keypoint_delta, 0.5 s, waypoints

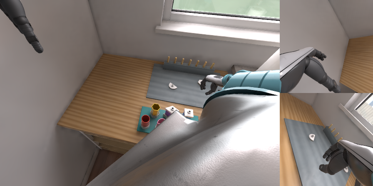R 371 552 421, -3 100 -1, -29 0 96, 23, tips 15 28 124, 21 65 125, 4 66 126. L -266 160 288, 0 100 0, 64 0 -77, 96, tips 15 12 123, 21 -106 124, 4 -106 125. Base. Head -40 54. Camera 660, 0 81 59, 100 0 0

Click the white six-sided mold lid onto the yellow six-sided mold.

R543525603492501505517500500t500500500i500499500m500500500 L500500500 B500500500 E501499
